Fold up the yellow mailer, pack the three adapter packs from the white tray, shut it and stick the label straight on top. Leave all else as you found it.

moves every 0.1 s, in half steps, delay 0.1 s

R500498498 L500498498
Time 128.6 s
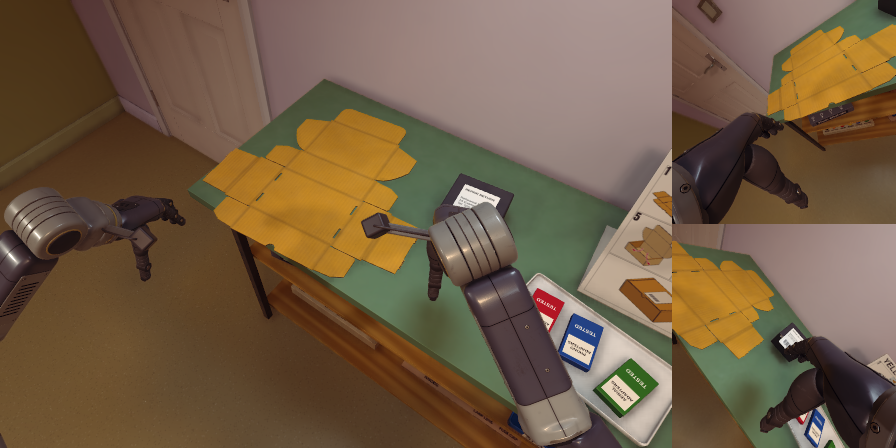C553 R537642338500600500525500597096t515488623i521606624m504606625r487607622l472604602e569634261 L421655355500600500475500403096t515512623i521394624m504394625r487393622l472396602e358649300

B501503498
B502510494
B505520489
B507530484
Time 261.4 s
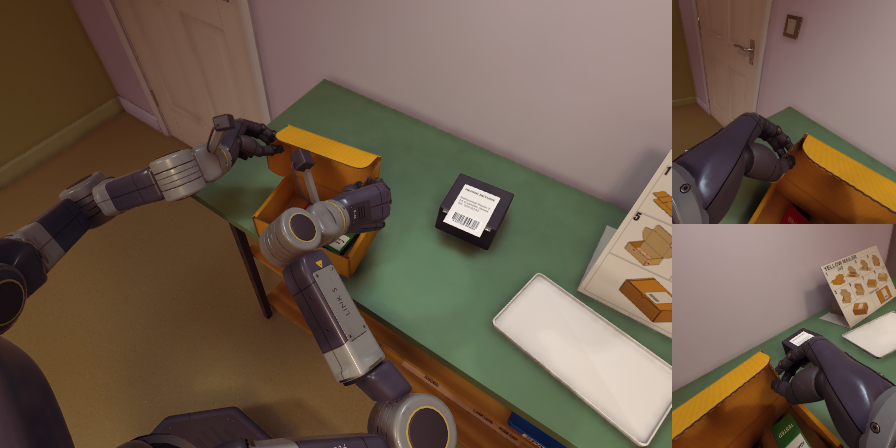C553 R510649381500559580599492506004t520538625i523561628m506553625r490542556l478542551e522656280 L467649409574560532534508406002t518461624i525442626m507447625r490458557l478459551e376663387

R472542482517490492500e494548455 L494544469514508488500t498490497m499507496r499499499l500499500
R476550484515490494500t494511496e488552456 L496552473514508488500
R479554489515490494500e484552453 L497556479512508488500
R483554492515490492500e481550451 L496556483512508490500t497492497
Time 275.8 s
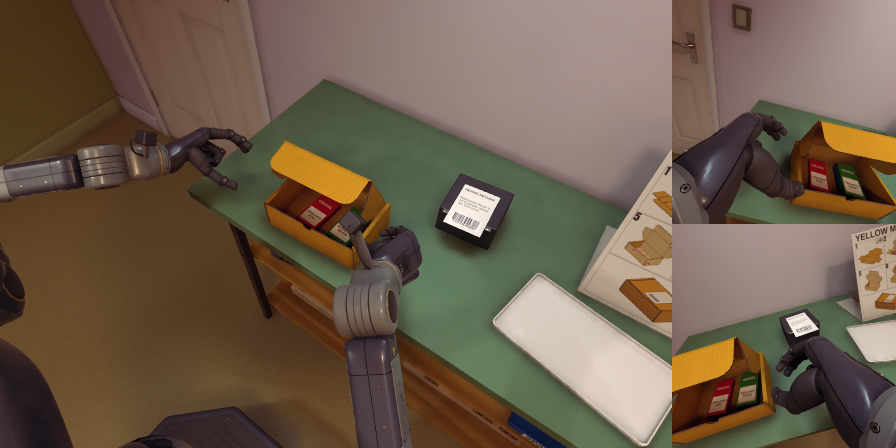C553 R516658358464574556588507547025t515527624i523566625m506567626r490541566l478539559e525661250 L450651401572568491476512404076t515499625i524408625m506408625r490460566l479461559e328631381

R535510539462462484500 L546438486501536553500e596442548
R540526562467450479500 L561446480506542557500e632450549
R542536577477438477500 L580448475512546558500e666450540
R541538581493434475500 L602456468512542556500
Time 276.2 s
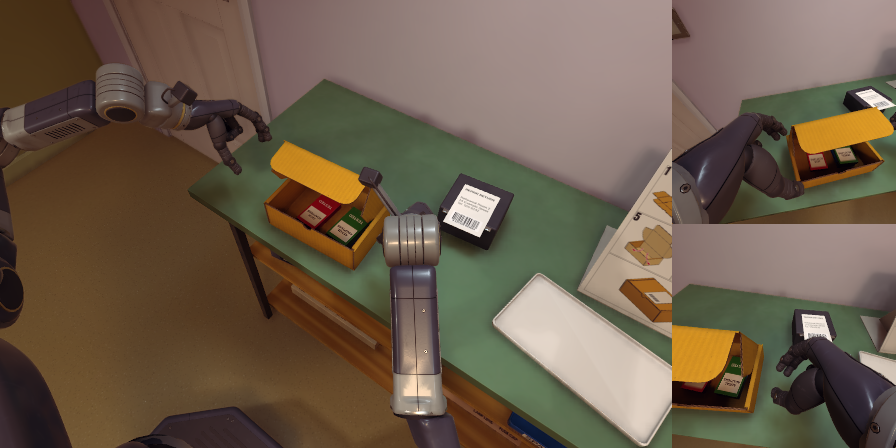C553 R523662367461589525571511570025t515527624i523566625m506567626r490541566l478539559e528649261 L459640398539590478450501413076t515499625i524408625m506408625r490460566l478461560e347622389

R536544576507434477500 L612470467515532549500
R530548571515432478500 L615482474513520538500
R523548566517436480500 L605492485510512530500
R513546552516448486500 L588496494509506523500
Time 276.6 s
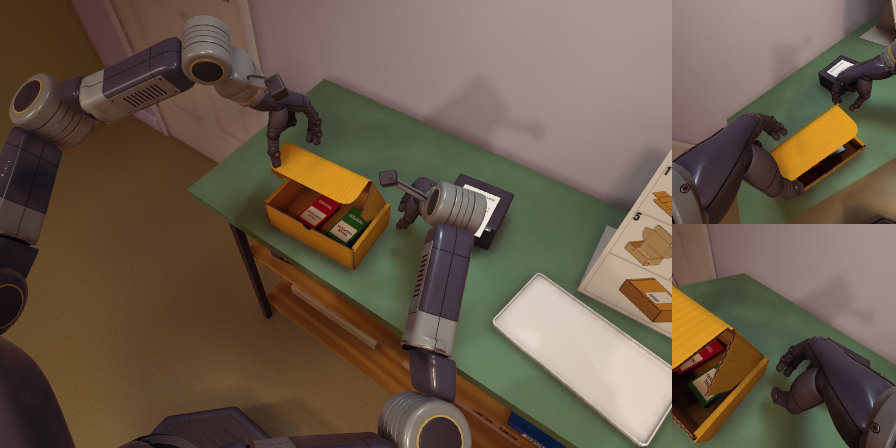C553 R531672383467594511528499596025t515527624i523566625m506567626r490541566l478539559e524649278 L482635392501598481434487426076t515499625i524408625m506408625r490460566l478461560e385609388

R499544538519460495500 L563498499506502515500
R486540530522468503500 L531498498503500507500
R481530522521478505500
R484514510514490504500
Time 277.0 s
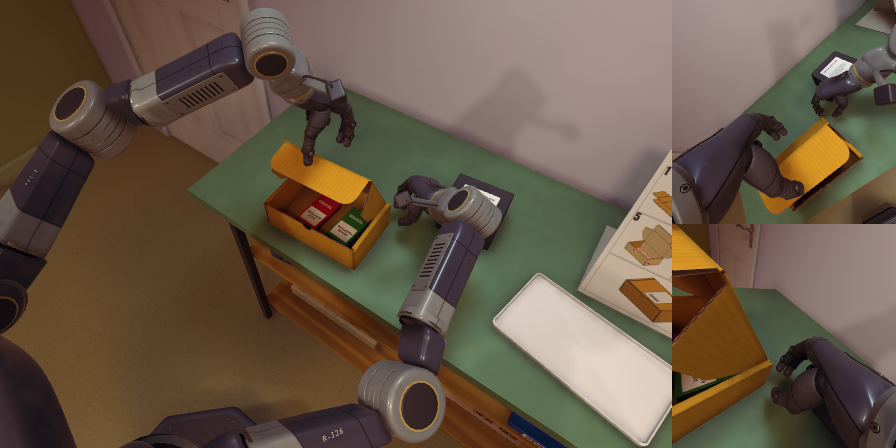C553 R529681392464592516497482598025t515527624i523566625m506567626r490541566l478539559e517654290 L494634392490598485434482427076t515499625i524408625m506408625r490460566l478461560e406606379

hold
R498500498500500500500
hold
hold
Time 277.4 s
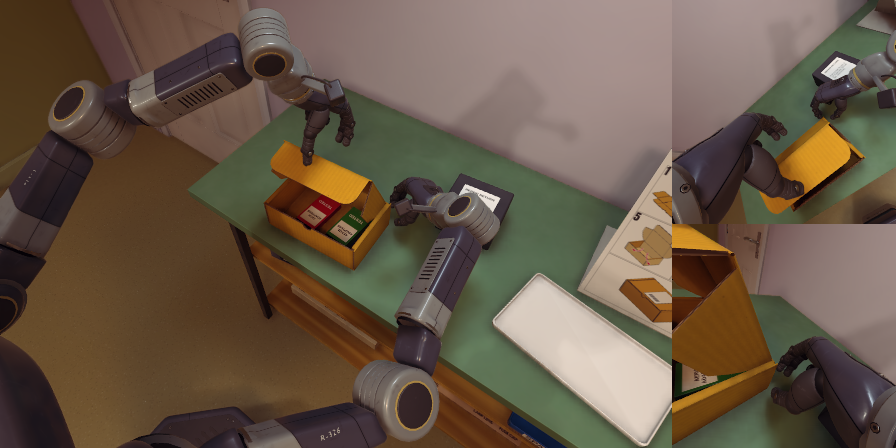C553 R529682393463591517496481598025t515527624i523566625m506567626r490541566l478539559e517655291 L493634392491598485434483427076t515499625i524408625m506408625r490460566l478461560e406606379

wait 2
R496496499 L494500497
R496494499
hold
R496498497
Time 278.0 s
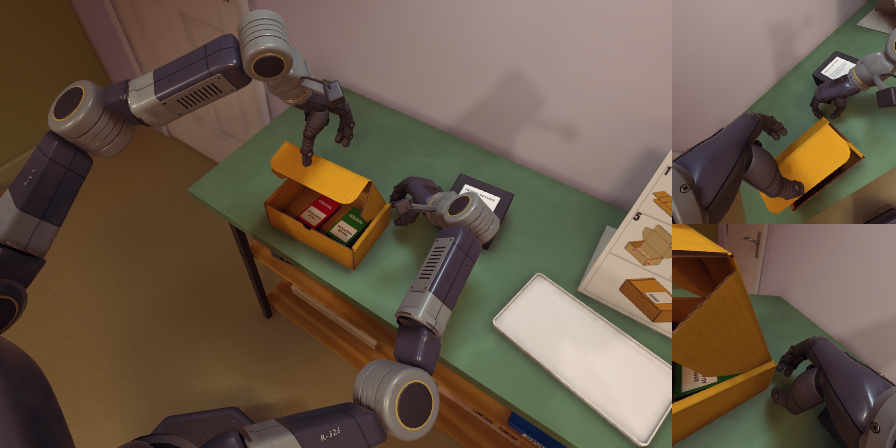C553 R529682393463591517496481598025t515527624i523566625m506567626r490541566l478539559e517655291 L493634392491598485434483427076t515499625i524408625m506408625r490460566l478461560e406606379

hold
Lt500499500i500503500m500502500
R491498495 L506516503497500508500t500490500i500511500m500511500
R479498491500498500500 L517538507492500515500t500489500i500512500m500512500
R483500493 L514548498494500513500t500490500i500512500m500512500e537516481
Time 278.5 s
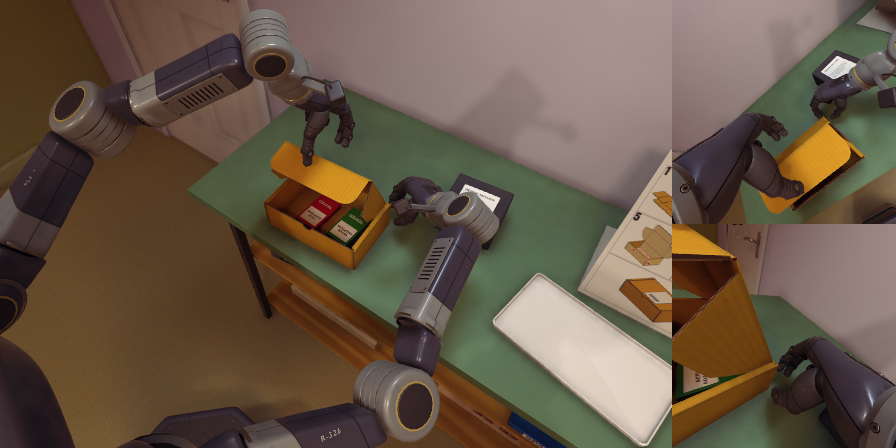C553 R528681392463591517497481598025t515527624i523566625m506567626r490541566l478539559e517655290 L494636392489598484435480427070t515496625i524412625m506411626r490460566l478461560e407607378

L504546488t500491500i500505500m500505500
L493538481t500497500i500505500m500505500
R494496499 L489534478502500498500t500498500i500502500
L487530478512500488500t500495499i500505499m500505499r500500497l501499498
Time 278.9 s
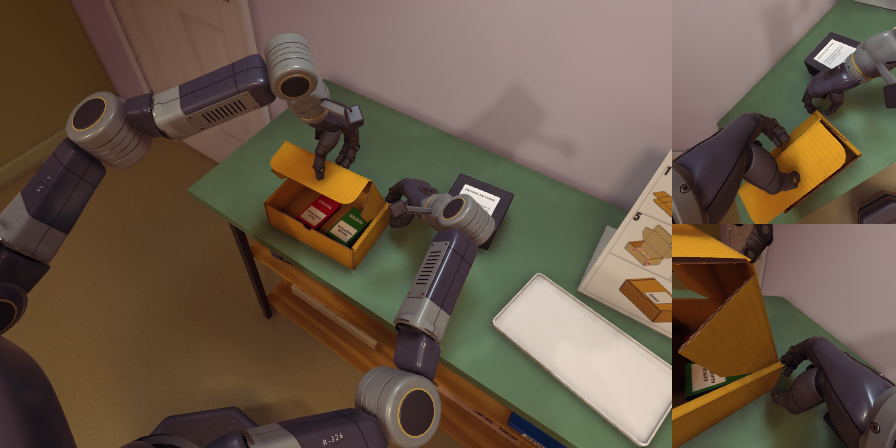C553 R526682392463591516496481598025t515527624i523566625m506567626r490541566l478539559e518657289 L495646390483597482436475427047t515485625i524423625m506424626r490460566l478461560e410611378

L485532478525500477500
L485530480535500469500t501492499i500504500m500504499r500500497l501500497e437502533
L484530482539500465500i500503500r500500497l500500498e442498526
L486530484542500464500t501493499i500503500m500503500l500500498e455502520
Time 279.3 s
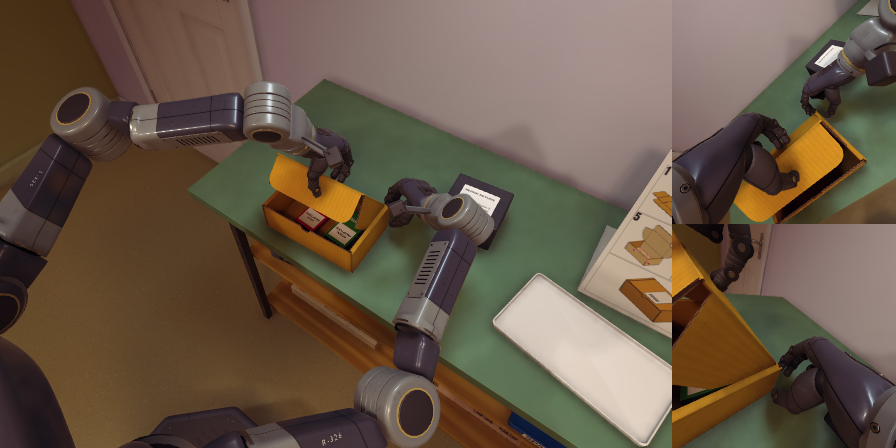C553 R526682392463591516496481598025t515527624i523566625m506567626r490541566l478539559e517657289 L493652387498600498434497425041t515483624i524427625m506428625r490460563l479460557e400612384

L488532484542500462500i500504500m500503500r500499498l500499498e470508514
L490534484542500462500r500499498l500499498e484516510
L490536484539500465500t500498500r500499498e499526508
L488536484535500469500t500499501e511534506
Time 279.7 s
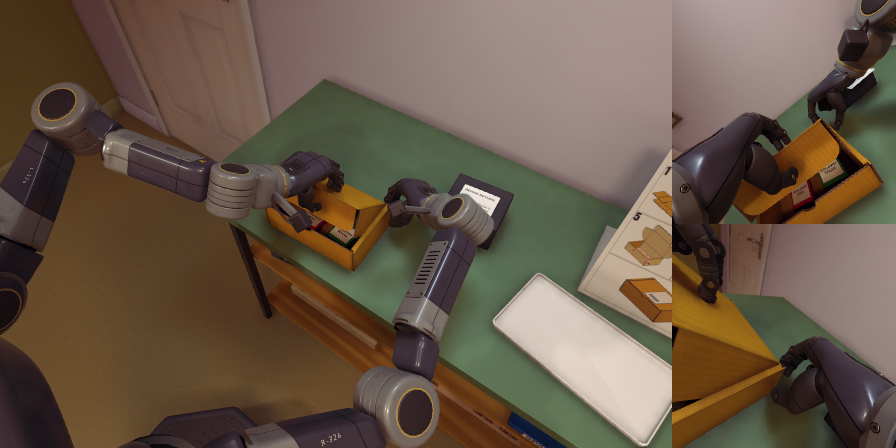C553 R526682392463591516496481598025t515527624i523566625m506567626r490541566l478539559e517657289 L492659385525592529439538431035t515479623i524429625m506430625r490459560l478460555e393613387

L488536484530500472500t500500501r500500501l501500501e520540503
L492532487525500477500i500501500m501500500e520534501
L497518492514500488500t500501500r500500502l501501502
Lr500500502l500501502
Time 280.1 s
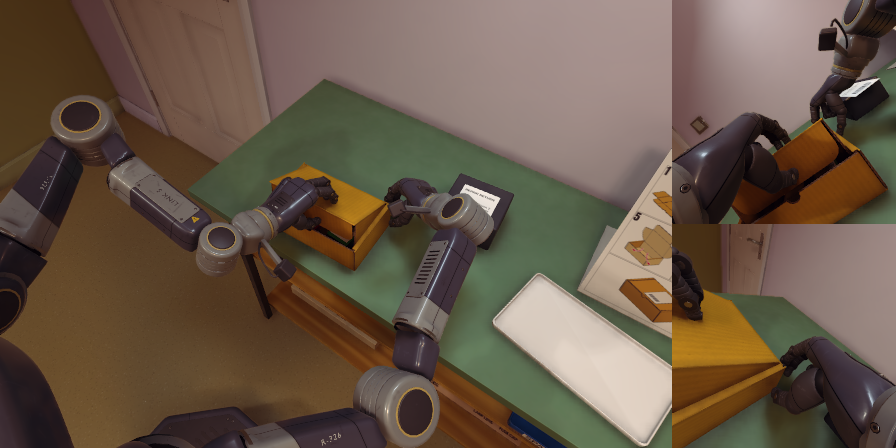C553 R526682392463591516496481598025t515527624i523566625m506567626r490541566l478539559e517657289 L490665382543576548449564443036t515480624i524429625m506431625r490459560l479459555e396620388

Li500501500r500500502
Lm499500500r500500502l500500502
hold
Rt500501500i500499500m500499500 L498500500495500505500
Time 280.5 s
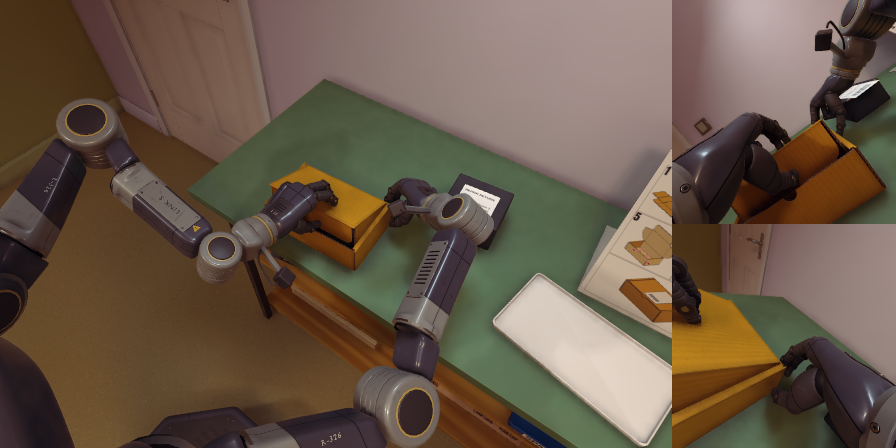C553 R526682392463591516496481598025t515527624i523566625m506567626r490541566l478539559e517657289 L491666382544575550450566444038t515482624i524429626m506430625r490459563l478460558e397621388

Rt500504499i500498499m500497499r500500499 L497502493481500518500t500499500i500501500m501500500r500500499l500500499
Rt500501500i500499500m500498500r500499500 L495506489468500528500t500501500i500499500m501499500
Rm500499500 L492510485461500533500t500502500i500498500m501498500e492482499
Rt500504499i500498500m500498499r500500499l501500499 L492512487458500538500t500504500i500497500m500498500e496482497
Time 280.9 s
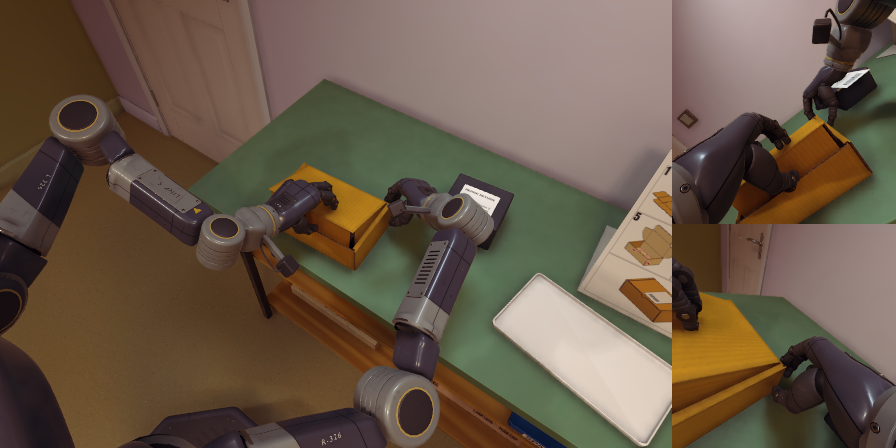C553 R526682392463591516496481598021t515529624i523565625m506564625r490540566l478539559e517657289 L490667380531588536442548434041t515483624i524427626m507427625r490459563l478460557e395619388

Rt500500501i500501500m500499500r500500501l501500500 L493512489454500542500t500506500i500492500m500494500e505492497
R500492498t500502500i500499500m500498500r500501500 L495510491452500542500t500509500i500486499m500488500r500500502l500500501e513502496
R508478497t500499501m500500501r500500501 L497508493456500538500t500506500m499488499l500500502
R515464494502502498500t500502500m500499500e510474499 L499508496465502529500t500503500i500495500m499490500r500500502
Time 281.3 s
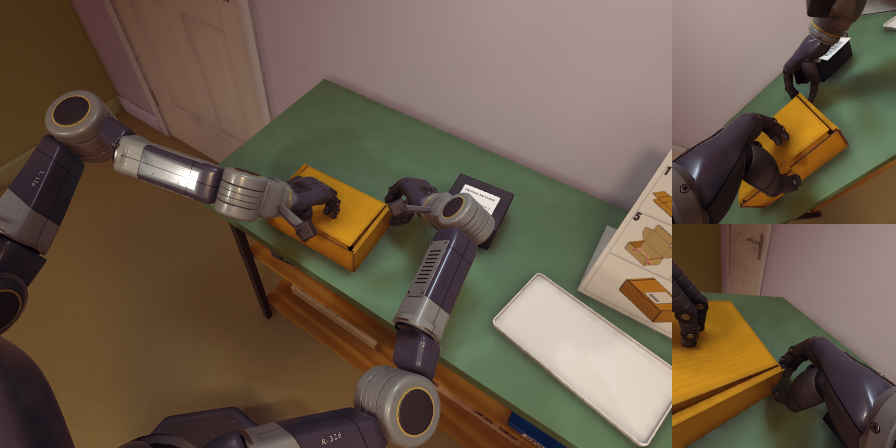C553 R527680392463591516496481598019t515530624i523564625m506563625r490540566l479539559e518655289 L488670377499600500434500425062t515491624i524414625m506416625r490459564l478460558e397617387

R518458486505504497500t499500500m500501500e514480488 L498508498477502519500i500501500r500500502
R519454478508510497500 L498508500488500510500l501500501
R518450472513514496500 L498506500495500505500i500503500
R521454467515520492500 L496500497i499503500m501499500
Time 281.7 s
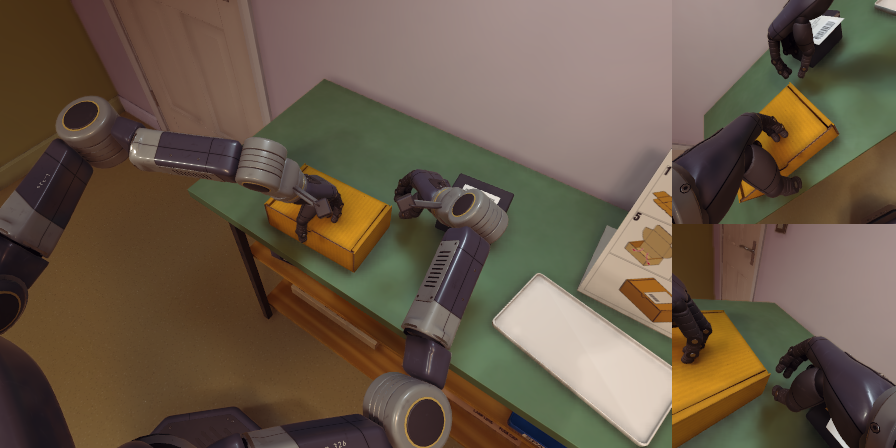C553 R531671389466591523500476597019t515530624i523564625m506563625r490540566l479539559e520653285 L488671376491599489435486426065t515492624i524413625m506411625r490459566l479460559e399618386

R521468463518524488500 L496484497m501500501
R518480458520528487500 L493468503500506500500i500501500r500501500
R516484458522530485500 L488462512502524500500i500499500m500503500
R516486462521528483500e493538432 L481466522504542501500m500503500e464494513
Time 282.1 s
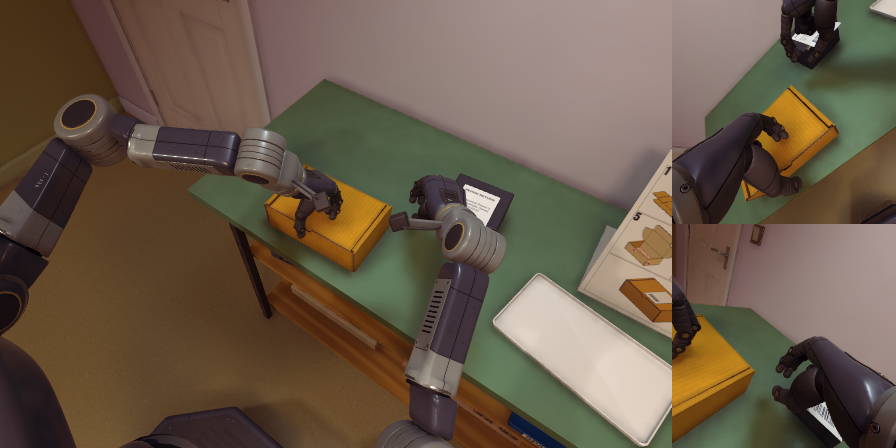C553 R537664380483588543518459590019t515530624i523564625m506564625r490540566l479539559e523663267 L487665377488599490429485432064t515492624i524416625m506412625r490460566l479460559e397617387

R515494466519528480500e488536442 L476476527504554501500m500503500e457502516
R517498468519528480500e481542451 L475482533506558501500e457514518
R517500468521528481500e473548460 L473486536506560501500e459522516
R517500468519528480500 L468488540506558501500e460526514
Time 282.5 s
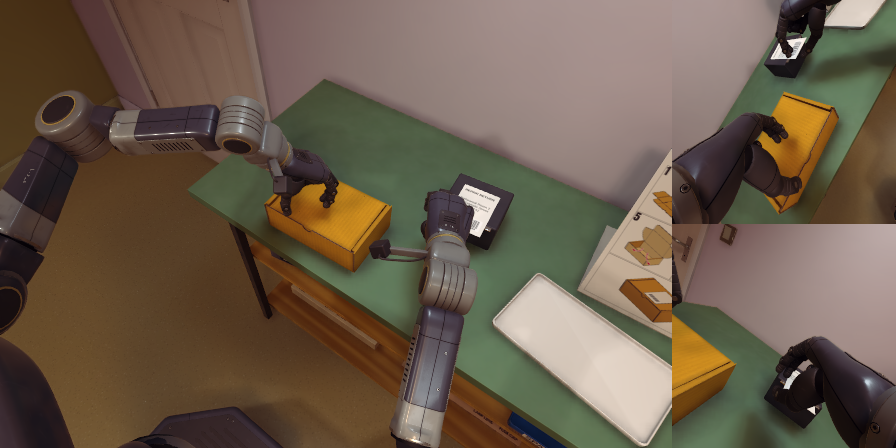C553 R542664373506581558529443577019t515530624i523564625m506564625r490540566l479539559e519672255 L481661384485599499407486467062t515492624i523415625m506415625r490460566l479460559e388619390

R516498470519528480500 L463488547504556501500e460526512
R516500472519528480500 L455492558504546501500e462524511
R516500474517526482500 L450496568502524500500e458516508
R513500478514522484500 L450500570
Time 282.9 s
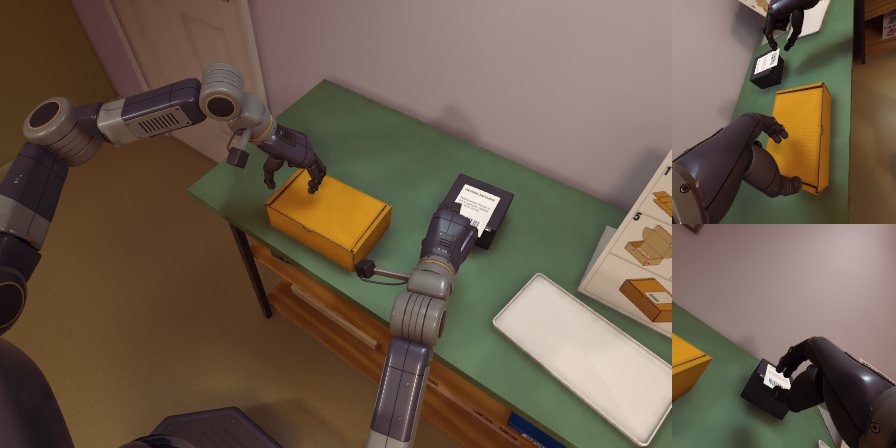C553 R546663368527571565534430563019t514530624i523564625m506564625r490540566l479539559e511682252 L474659395486599506401486496062t515492624i523415625m506415625r490460566l479460559e381623392

R506500489507512491500 L455498560
R501500496 L468498542
R500498498 L483498520
hold
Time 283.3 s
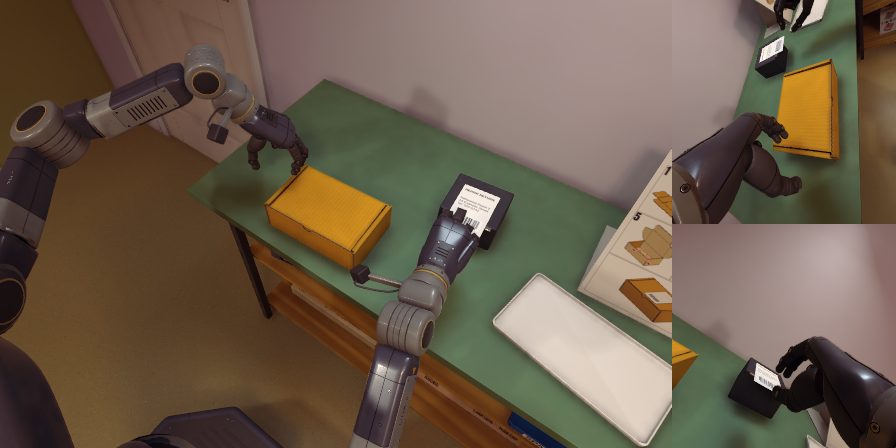C553 R548663366536567565535426557019t514530624i523564625m506564625r490540566l479539559e505689252 L465659407486599506401486497062t515492624i523415625m506415625r490460566l479460559e373625393

hold
L500500498
R502508502502502498500
R513530508507504493500
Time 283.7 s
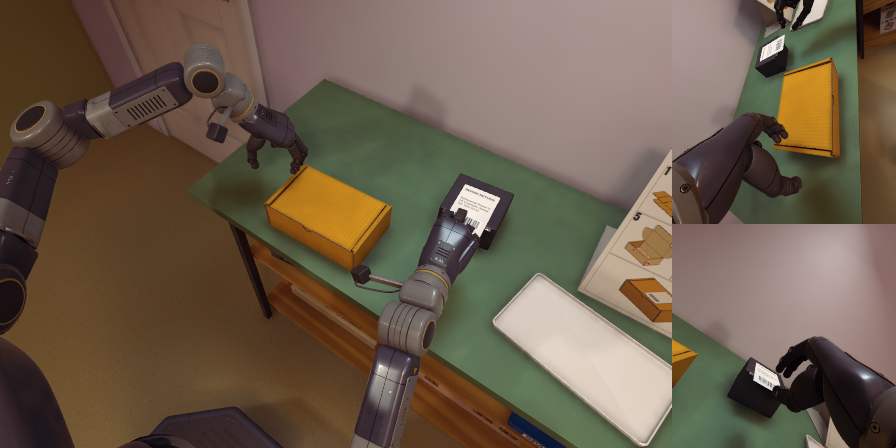C553 R549664366536566565535425556019t514530624i523564625m506564625r490540566l479539559e504690253 L466659407486599506401486497062t515492624i523415625m506415625r490460566l479460559e373625393

R522546513509506491500
R526544516507504491500
R525532522505502493500
R522518527
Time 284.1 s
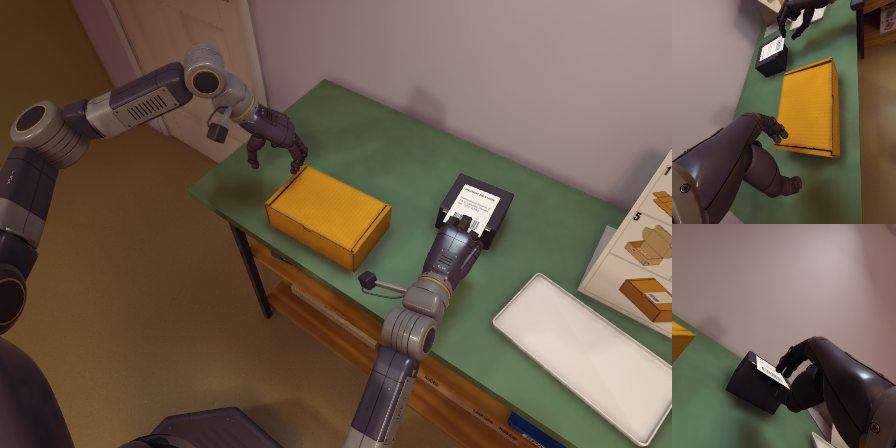C553 R554672370542561568532421552019t514530624i523564625m506564625r490540566l479539559e499693254 L466659407486599506401486497062t515492624i523415625m506415625r490460566l479460559e373625393

R520506531
R518500531
R514500526
hold
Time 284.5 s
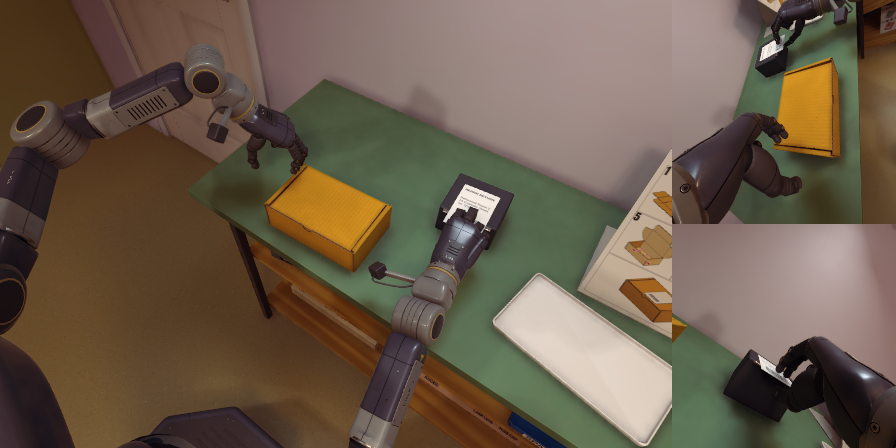C553 R559674377542560568532420551019t514530624i523564625m506564625r490540566l479539559e502691261 L466659407486599506401486497062t515492624i523415625m506415625r490460566l479460559e373625393

R500498502
hold
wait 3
R500500498
hold
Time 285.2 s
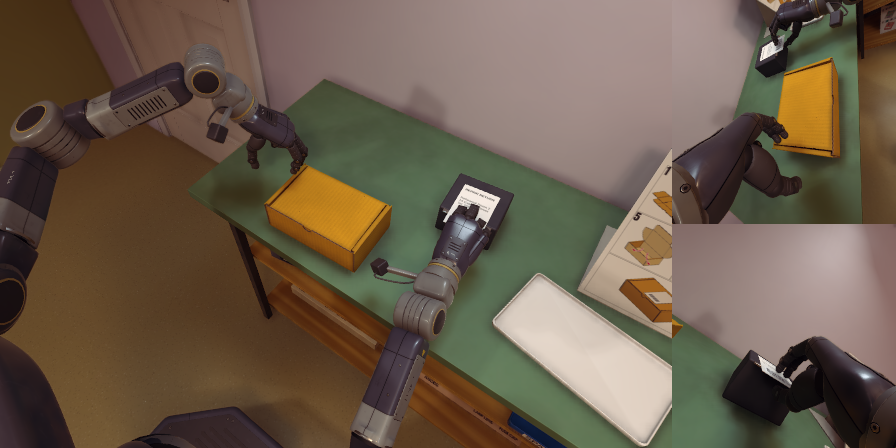C553 R559674378542560568532420551019t514530624i523564625m506564625r490540566l479539559e502691261 L466659407486599506401486497062t515492624i523415625m506415625r490460566l479460559e373625393

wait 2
Rt501504500i500496500m500495500
hold
Rt500504500i500496500m500495500
Rt500504500i500496500m500495500
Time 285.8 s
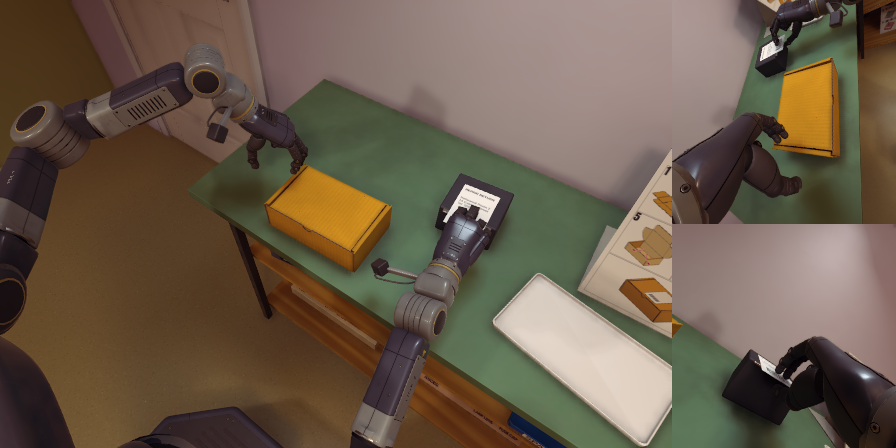C553 R559674378542560568532420551013t515533624i523561625m506560625r490540566l479539559e502691261 L466659407486599506401486497062t515492624i523415625m506415625r490460566l479460559e373625393

Ri500496500m500495500
Rt500504500i500495500m500500499
Rt500504500i500495500m500501499
Rt500501500i500499500m500497499
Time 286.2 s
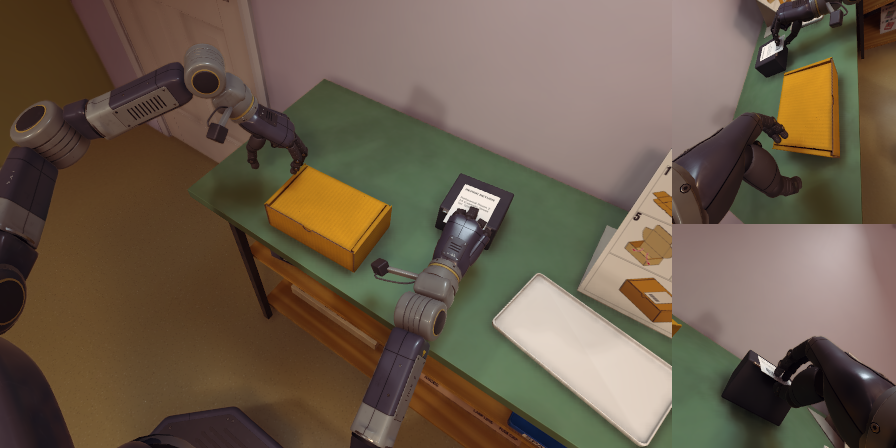C553 R559674378543560568532420551006t515536624i524557626m506557626r490540566l479539559e502691261 L466659407486599506401486497062t515492624i523415625m506415625r490460566l479460559e373625393

Rt500505498i499498498m500495499r500500499
Rt501509497i499496498m500493498r500500497l500500497
Rt501511496i499494498
Rt501509497m499493497r500500497
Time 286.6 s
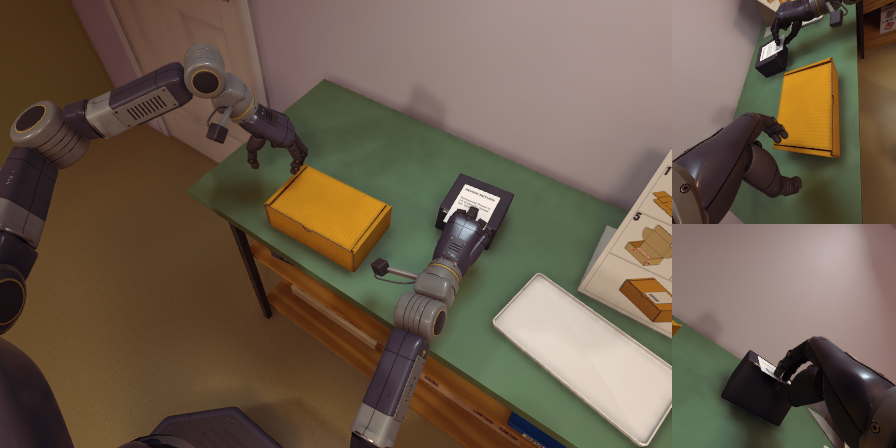C553 R559673378543560568531420551002t515539624i524556625m507557626r491540564l479539558e502691261 L466659407486599506401486497062t515492624i523415625m506415625r490460566l479460559e373625393

Rt500506498m499492497r500500497l500500498
Rm499492496l500500498
Ri499495498r500500497l501501498
Rt501506498r499500497l501501498
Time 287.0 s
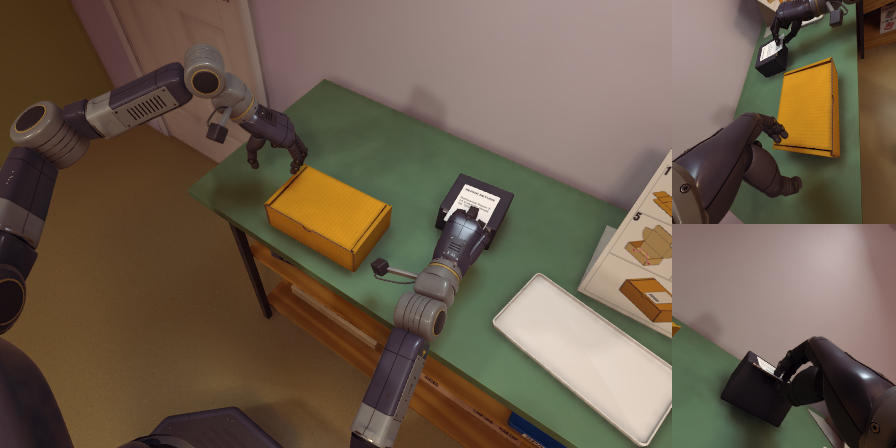C553 R559673378543559568531419550001t515540623i524555625m506556626r491540561l479540555e502691261 L466659407486599506401486497062t515492624i523415625m506415625r490460566l479460559e373625393

R500498500l500501498
R502480502r500501498l500500498
R503460505
R503444507t501506498m500496499r500501498l500501498
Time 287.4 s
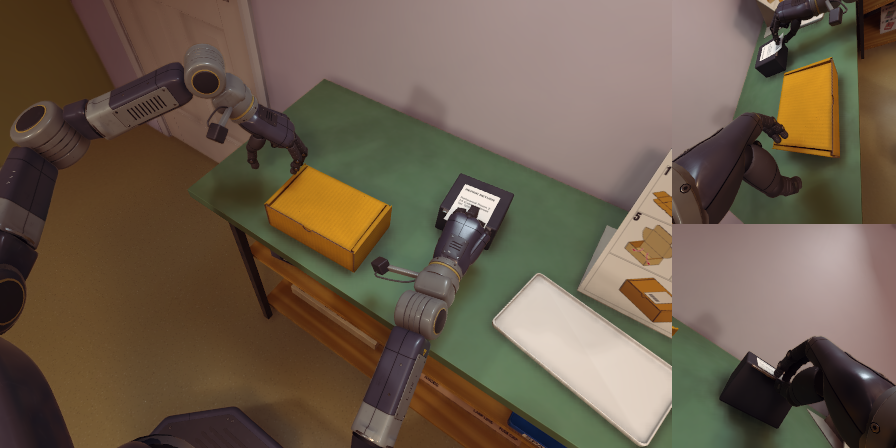C553 R559671378542560568532420551000t515541623i523553624m506553624r490540558l479541552e504689262 L466659407486599506401486497062t515492624i523415625m506415625r490460566l479460559e373625393

R503434507r499501499
R503424508i499497499r499501499
R501422508502500500500r500502499e536456515
R493422505502498498500t500507498e533458511
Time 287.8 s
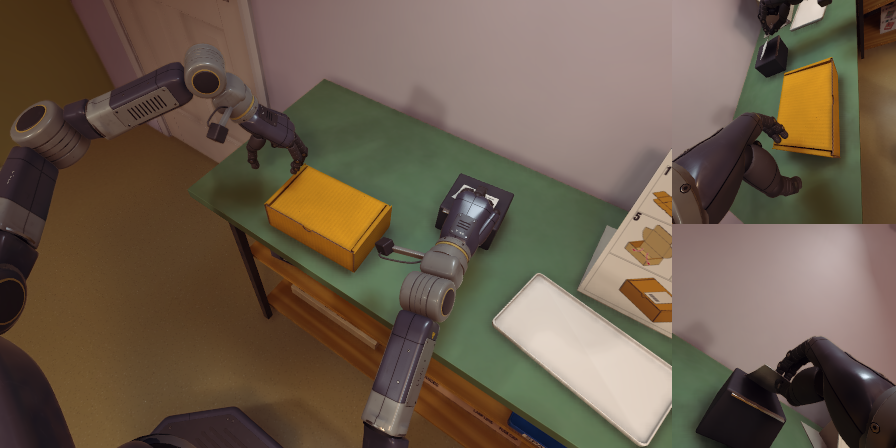C553 R561658380542560568532420551000t515541623i523553624m506552624r490541557l478542551e509684265 L466659407486599506401486497062t515492624i523415625m506415625r490460566l479460559e373625393

R477432503502498498500i499496499e516476514
R449448505502504498500e492504529
R420466507502508498500e470526540
R392480509502510498500e455538544
